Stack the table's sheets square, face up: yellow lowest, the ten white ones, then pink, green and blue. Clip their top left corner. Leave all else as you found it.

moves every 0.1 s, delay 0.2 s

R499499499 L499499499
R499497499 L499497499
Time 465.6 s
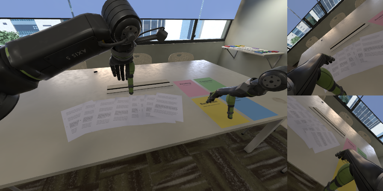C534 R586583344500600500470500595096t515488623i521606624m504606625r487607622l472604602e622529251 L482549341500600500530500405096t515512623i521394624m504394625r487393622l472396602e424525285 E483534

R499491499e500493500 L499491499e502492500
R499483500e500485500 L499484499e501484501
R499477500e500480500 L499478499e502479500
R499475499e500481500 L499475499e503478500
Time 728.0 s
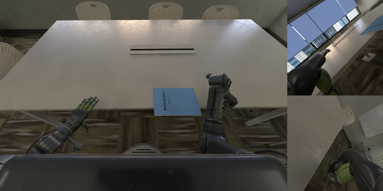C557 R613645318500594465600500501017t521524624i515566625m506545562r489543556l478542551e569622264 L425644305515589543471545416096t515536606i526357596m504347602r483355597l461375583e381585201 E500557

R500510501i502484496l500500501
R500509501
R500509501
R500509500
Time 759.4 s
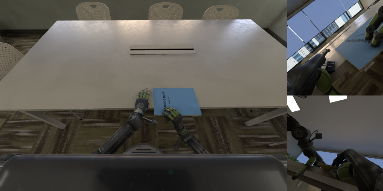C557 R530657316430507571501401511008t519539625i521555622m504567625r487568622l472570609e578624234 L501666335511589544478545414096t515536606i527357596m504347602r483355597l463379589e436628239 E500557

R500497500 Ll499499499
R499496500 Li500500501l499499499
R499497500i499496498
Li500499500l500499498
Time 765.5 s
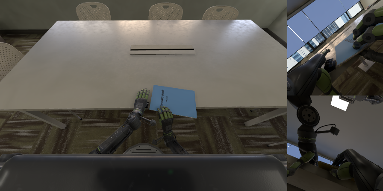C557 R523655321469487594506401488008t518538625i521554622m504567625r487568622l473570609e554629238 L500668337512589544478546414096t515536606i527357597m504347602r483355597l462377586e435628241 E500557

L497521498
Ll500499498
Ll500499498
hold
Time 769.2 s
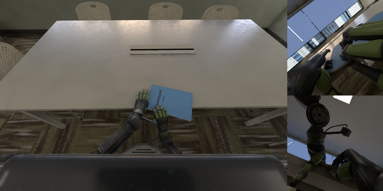C557 R516655322470497595506400499008t518537625i521553622m504567625r487568622l473570609e552629232 L500667335510590543477545413096t515536606i527357597m504347602r483355597l462377586e436628240 E500557

L501491500
L500488500l499499499
L500491500l499499499
hold
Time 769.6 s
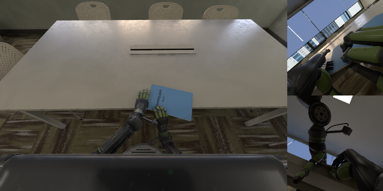C557 R516656322470497595506400499008t518537625i521553622m504567625r487568622l473570609e552629232 L501665335510589544478545413096t515536606i527357597m504347602r483355597l462378587e436628239 E500557

Ll500499498
hold
hold
Ll500499498
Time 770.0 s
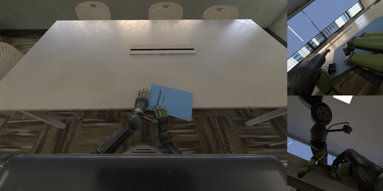C557 R516656322470497595506400499008t518537625i521553622m504567625r487568622l473570609e552629232 L501663335511589544478545414096t515536606i527357597m504347602r483355597l462378586e436628239 E500557

Ll500499499
L501500500
hold
Ll499499499
Ll499499499
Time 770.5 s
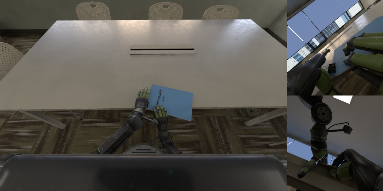C557 R516656322470497595506400499008t518537625i521553622m504567625r487568622l473570609e552629232 L501663335511589544478545414096t515536606i527357597m504347602r483355597l462377586e436628239 E500557

hold
Rt496484499i500520504m500503501r500503500l500503500 L496491492l500499498
R499500500t495481499i500523504 L489474479
Rt496484499i500519503 L480467469e471496479
Rt498492499i500503500m500501500 L471471466500501500500l499499499
R500500500t500499500i500497500 L464477467500502500500l499499499
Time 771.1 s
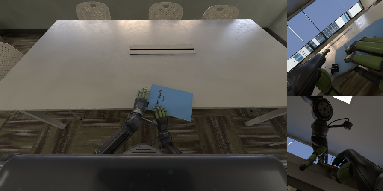C557 R515656322470497595506400499033t515523624i521572626m504570626r487571622l472572609e551629232 L498656329511589544478545414096t515536606i527357597m504347602r483355597l462378587e429627233 E500557

Rt501503500i500496499 L460481469500503500500
R503501492t501504501 L456486472500503500500l500499498
R507502479i500499500 L454489475499502500500
R510503469 L453490477499502500500e447462480
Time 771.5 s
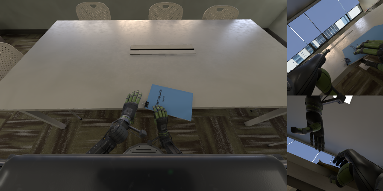C557 R516656321470497595506400499035t514521624i521571625m504570626r487571622l472573609e552629231 L482646315512589544475546415096t515536606i527357597m504347602r483355597l462377586e409619222 E500557

R511503466 L451492479500502500500l500499498e449455481
R509502474 L450495482500502500500l500499499e454450479
R505501489 L449497484500502501500e463448479
L462498490e477461484
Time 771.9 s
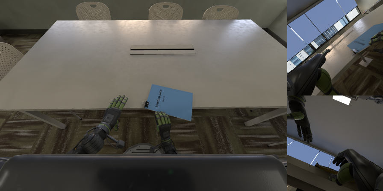C557 R520657308470498595505400499032t515523625i521570626m504570626r487571622l472573609e556627221 L460642305514589543472545415096t515536606i527357597m504347602r483355597l463379588e386600213 E500557

L484500496500501500500l499499499e491483493
L497501500l499499499
hold
Ll500499498
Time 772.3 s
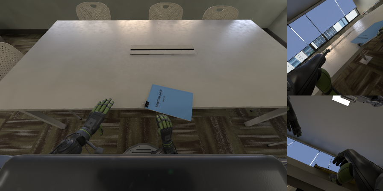C557 R521657307470497595505400499032t515523625i521570626m504570626r487571622l472573609e556627221 L448642301516589543470545416096t515536606i527357597m504347602r483355597l462377586e380589209 E500557

hold
hold
L501500502l499499499
hold
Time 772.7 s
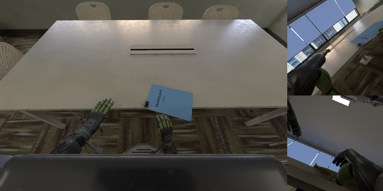C557 R520657307470497595505400499032t515523625i521570626m504570626r487571622l472573609e556627221 L447642301515589543470545416096t515536606i527357597m504347602r483355597l462378587e380589209 E500557

hold
Ll500499498
hold
hold
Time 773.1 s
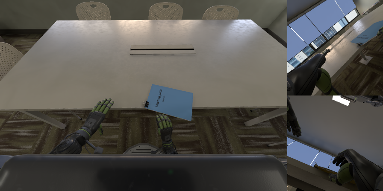C557 R520657307470497595505400499032t515523625i521570626m504570626r487571622l472573609e556627221 L447642301515589543471545416096t515536606i527357597m504347602r483355597l461377586e380590209 E500557

Re509499504 Ll500499498
Re516499508 Ll500499499
Re518499509
Re517500510
